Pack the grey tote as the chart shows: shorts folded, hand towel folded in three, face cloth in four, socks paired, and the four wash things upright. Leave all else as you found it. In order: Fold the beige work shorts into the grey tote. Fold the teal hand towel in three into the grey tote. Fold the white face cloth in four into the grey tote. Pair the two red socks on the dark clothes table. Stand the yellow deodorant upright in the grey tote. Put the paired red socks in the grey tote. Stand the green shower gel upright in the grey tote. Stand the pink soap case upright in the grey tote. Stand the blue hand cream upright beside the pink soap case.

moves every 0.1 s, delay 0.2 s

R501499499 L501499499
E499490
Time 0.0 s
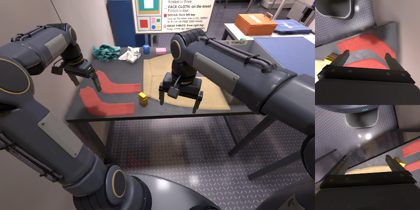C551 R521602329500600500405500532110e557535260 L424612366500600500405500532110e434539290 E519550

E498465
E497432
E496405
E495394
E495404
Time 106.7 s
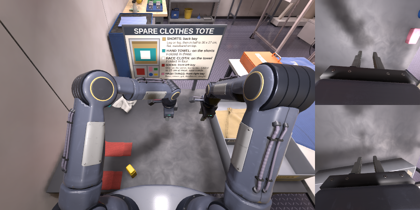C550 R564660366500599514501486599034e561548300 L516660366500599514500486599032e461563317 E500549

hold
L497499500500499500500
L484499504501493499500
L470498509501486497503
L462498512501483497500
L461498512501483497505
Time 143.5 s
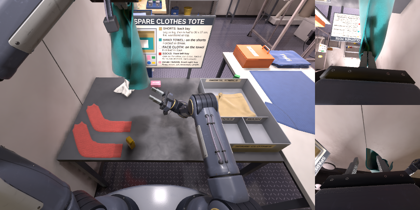C550 R491634390416449518479500402056e545600334 L478530371500553585400500500003e432536269 E500549

R477484503501502505500
R476482504501501502500
R480482504
R485486503
R492492502
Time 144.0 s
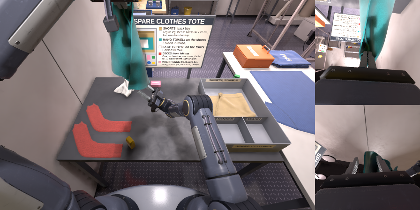C550 R478626392424438520474500403056e539601333 L478530371500553585400500500003e432536269 E500549

hold
hold
R501499498500500500491
hold
hold
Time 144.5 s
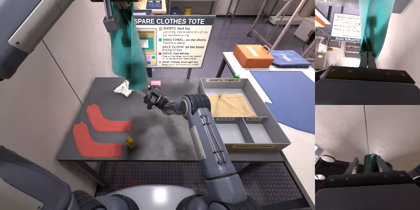C550 R474622393424438520474500403056e537599333 L478530371501553585400500500003e432536269 E500549

hold
hold
hold
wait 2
R500499499500500500490
hold
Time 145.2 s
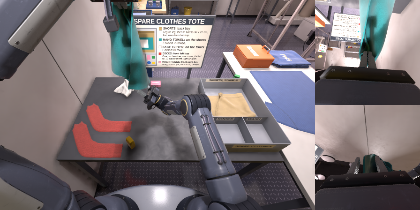C550 R474622393424438520474500403047e537599333 L478530371501553585400500500003e432536269 E500549

R501499499500500500491
R501499499
R501499499500500500491
hold
R500499499500500500491
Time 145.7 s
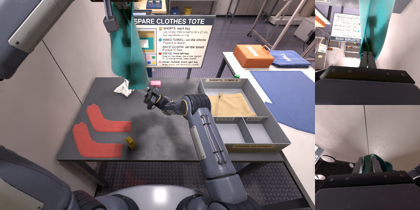C550 R474622393424438520474500403021e537599333 L478530371501553585400500500003e432536269 E500549

hold
R500499499500500500495
hold
hold
R501499498
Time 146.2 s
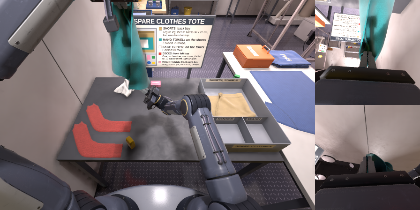C550 R474622393424438520474500403003e537599333 L478530371501553585400500500003e432536269 E500549

hold
hold
hold
hold
hold
hold
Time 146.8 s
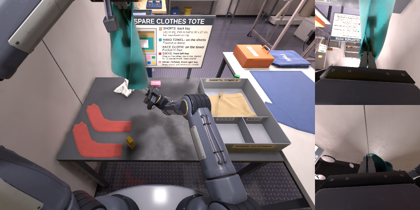C550 R474622393424438520474500403003e537599333 L478530371501553585400500500003e432536269 E500549

hold
hold
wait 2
R505497501500505495500 L494502499
R511495503500510490500 L486505501
R513493503500512487500 L483507501
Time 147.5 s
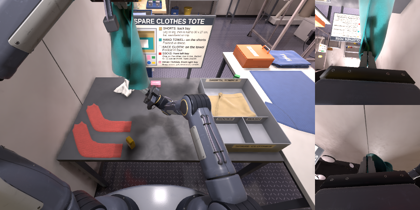C550 R474622393424438520474500403003e537599333 L478530371501553585400500500003e432536269 E500549

R512494503500512487500 L484507501
R513494504500512488500 L484509501
R513494504500512488500 L484509501
R513494503500512488500 L485510502
R512493503499512488500 L486510501
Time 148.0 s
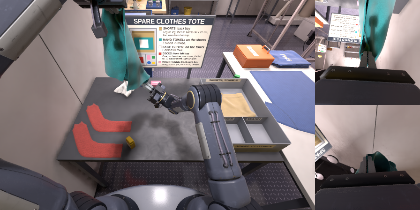C550 R480620395419455537455507411003e541583328 L469534372501553585400500501003e428536264 E500549

R512493503499512488500 L486511501
R513493502500512488500 L486511501
R512493501500512488500 L487512502
R512493502500512488500 L488512502
R513492502500512487500e495477480 L487512501
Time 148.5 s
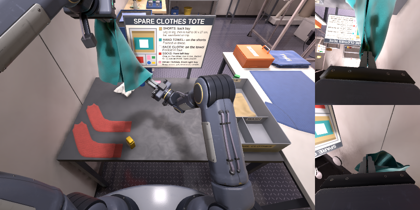C549 R487616397421474556439518423003e542568320 L461540374500553585400500500003e425536260 E500549

R512493501499512488500 L488513501
R512492500499512488500 L488514501
R512492499500512488500 L489514501
R513492499500510487500 L490514502
R512492499500508485500 L490515502501499500500
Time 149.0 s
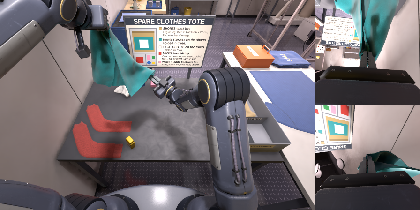C549 R493613398431492572430533437003e540555309 L454548375501553585400500500003e424536256 E500549

R512492499500508484500 L489516502
R512491499500508485500 L488517502502500500500
R512491499500507485500 L489518502
R512491499500507485500 L489519502501500500500
R513491499500508485500 L490521503501500501500
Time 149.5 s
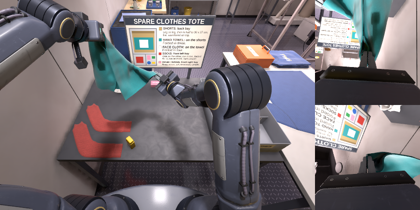C549 R500609398444509583432552448003e539546297 L448556377500551586400500500003e423537253 E500549

R512491499499508485500e488491479 L490521502
R512490499499508484500 L490522502501500500500
R512490499500507484500 L491522502502500500500
R512490499500507485500 L492522502
R512490500500508485500 L493523501501500500500
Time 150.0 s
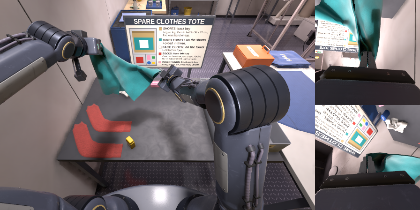C549 R506605398461524589443569456003e535541286 L442568379500550587400500500003e423537252 E500549

R512490499500508484500 L494523501501500500500
R512490499500508484500 L495524501502500500500
R512489499501507485500 L497523500
R512488499500507485500 L498524499501500500500
R512488498496504487500 L501522499502501500500
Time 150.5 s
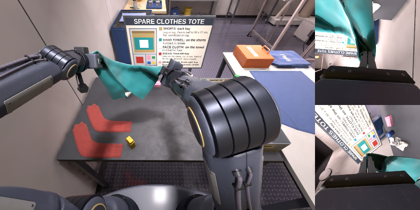C549 R512600399481533593459583462003e525540277 L438581381500548588400500500003e423537254 E500549

R513488498494500488500 L504523499502502500500
R513489498493499490500 L507521498502502500500
R511490497494499491500 L508519498501502500500
R508490496495499493500 L507516498501502500500
R505493497496499495500 L504511498
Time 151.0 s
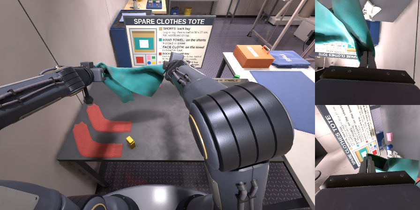C549 R518594398495542590478588458003e528538273 L439594381502545589400500503003e423537258 E500549

L502503499501501500500
hold
hold
hold
hold
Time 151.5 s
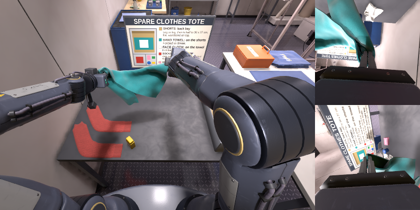C549 R520592398497548588486587452003e534536273 L441599381505544590400500505003e423537260 E500549

R502499499
R502499498
hold
hold
R501499499
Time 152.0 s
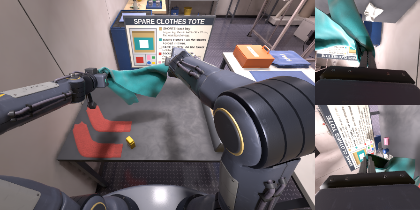C549 R521592397497548588486587452003e535536273 L441599381505544590400500505003e423537260 E500549

hold
R502498498500500499500 L502502498
R506494497497499496500 L506511498501501500500
R509490496494499493500 L510518498501502500500
R512487495493499490500 L514523498502503500500e488507516
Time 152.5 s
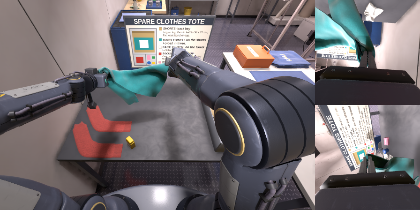C549 R521592397497548588486587452003e535536273 L441599381505544590400500505003e423537260 E500549

R512485494492498489500 L516526497502503500500e486510520
R512484492491498489500 L518527497502503499500e485512523
R513485492491498488500 L521526497502504500500e483514526
R512486492492498488500 L521525496502504500500e480518527
R511486492492498488500 L520524496502503500500e481520528
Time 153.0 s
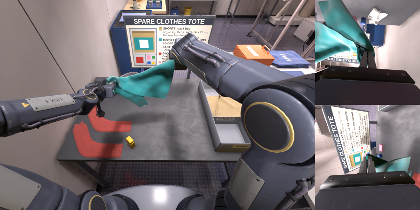C549 R526585395504559580502580441003e545535273 L448612380509542590401500510003e417541269 E500549

R511487493491499488500 L520523497502503500500e482522528
R511488493491499488500 L519520497502504500500e485522527
R509490493491497488500 L519518497502504500500e487521525
R509491493490495488500 L520517497502504500500e486526525
R509492493489494489500 L522517497502504500500e483532526
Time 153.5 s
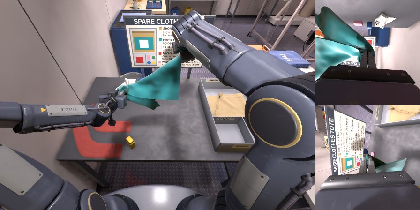C549 R532578391516569570521567429003e546535275 L459625379515538591401500516003e408552283 E500549

R508491492489494489500 L524515497502504499500e482537527
R508491491489494488500 L525514497502504499500e482543529
R508492491489494488500 L525514497501504500500e482550528
R508493492488494488500 L526514497501504500500e481561527
R507493492488494489500 L524513498502504500500e481575524
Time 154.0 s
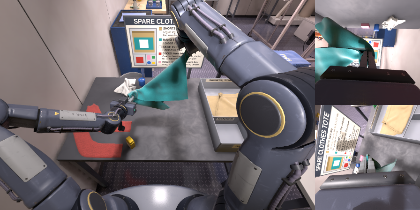C549 R536574388525578558542545421003e545537279 L470634378522535591403500523003e399569298 E500549

R506494493490494490500 L521510498502504499500e481584517
R505495494492495491500 L516507497502504499500e488587509
R504496494492496491500 L514505496502503500500e496598503
R503497495491496491500 L512504496502504500500e505608494
R503498497490495490500 L509503497501504500500e520608487
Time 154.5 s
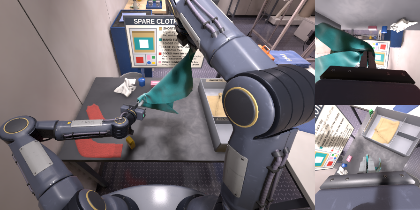C550 R539571384535582545557520420003e542539284 L482641377529533590405501530003e390609308 E500549

R503498498492495492500 L504502497501502500514e524587484
L500501496501501500510e518551487
L500499494501501500523e507522492
R501500498500500499500 L499499493
L498499493500500500523
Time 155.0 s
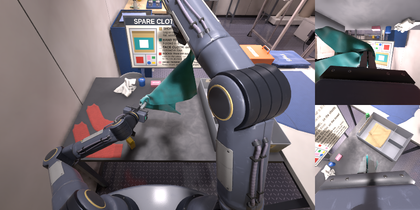C550 R540570383544582537564500423003e538542289 L485642375533531589406500534003e397655302 E500549

R500500499500500500500 L497500492
L496499490502503499530
L495497488504509497500
L493494483506513496507
L491492478507514496500
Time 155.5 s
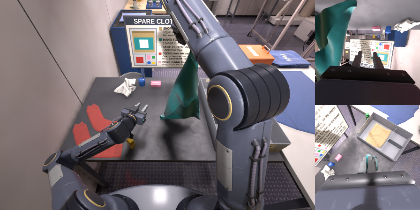C550 R540570383544582537564500423003e538542290 L483642372535530589407500536040e395657298 E500549

L489489472507515496504
L488486469507515496500
L486483466507515496504
L486483464506515496500
L488486470505512497500
